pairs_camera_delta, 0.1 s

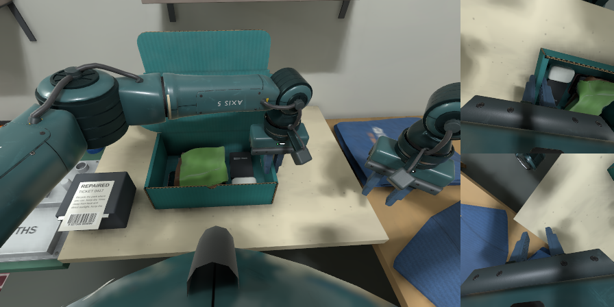R 303 82 456, 0 67 74, -84 -41 37, 34. L 97 34 534, -1 67 74, -100 4 -4, 9. Base. Head -3 48. Camera 497, 0 -67 -74

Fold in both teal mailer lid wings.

R: position x=+0 y=+0 z=+0 | L: position x=+0 y=-1 z=+0 rotation rx=+0.4 ry=-0.4 rz=-0.1 grip=-9 | base forward=-38 left=+0 turn_left=+0.0
